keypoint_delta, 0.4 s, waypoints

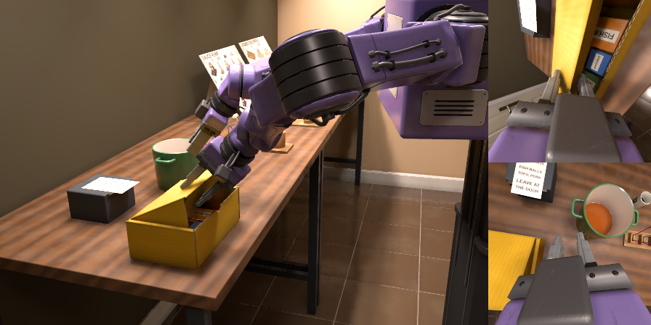R -132 354 1157, -58 78 23, 5 -24 97, 29. L -112 384 929, -66 71 26, 66 70 -25, 36. Base. Camera 508, -1 33 94, 100 3 0

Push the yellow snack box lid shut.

R469512473507504509482484499 L485485505555531479518533493 B500500501
